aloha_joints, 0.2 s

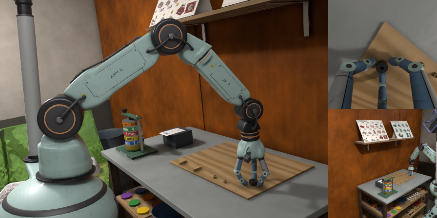R joints 18 50 87 3 37 -117, 525 -176 25, 0 0 -100, -11 99 0, 37, tips 0 -26 147, 23 13 146, -23 14 147. Torso joints 299. Base. Camera -178 -878 498, 48 86 -19, 85 -50 -12
[0.313, 0.865, 1.522, 0.060, 0.650, -2.039, 0.26, 0.000, -0.026, 0.147, 0.023, 0.013, 0.146, -0.023, 0.014, 0.147, 0.299, 0.000, 0.000, 0.000]

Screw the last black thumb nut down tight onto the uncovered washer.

[0.313, 0.865, 1.523, 0.061, 0.649, -2.039, 0.21, 0.000, -0.019, 0.147, 0.018, 0.010, 0.146, -0.018, 0.010, 0.147, 0.299, 0.000, 0.000, 0.000]
